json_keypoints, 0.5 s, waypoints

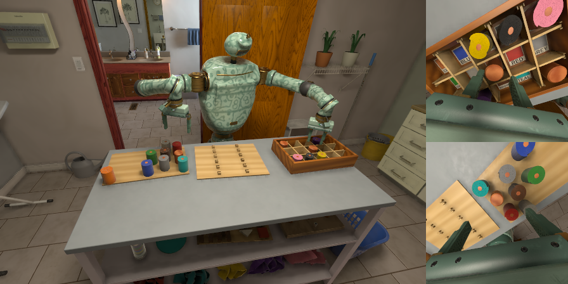R 371 -451 1032, -1 0 -100, -65 -76 1, 110. L 616 235 942, 0 0 -100, -78 -62 0, 51. Base. Camera 1213 -654 1492, -77 36 -53, 41 91 2
{"right": {"points": [372.7, -450.9, 1152.2, 413.3, -401.5, 1031.7, 329.0, -500.5, 1032.8]}, "left": {"points": [615.6, 235.5, 1061.8, 588.4, 213.3, 941.7, 644.0, 257.6, 941.9]}, "base": [0.0, 0.0, 0.000]}

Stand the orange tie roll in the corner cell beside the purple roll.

{"right": {"points": [372.7, -450.5, 1152.4, 413.4, -401.2, 1031.8, 329.1, -500.2, 1032.9]}, "left": {"points": [635.7, 171.6, 1074.1, 626.5, 137.7, 954.0, 645.9, 206.1, 954.2]}, "base": [-0.1, 0.1, 0.000]}
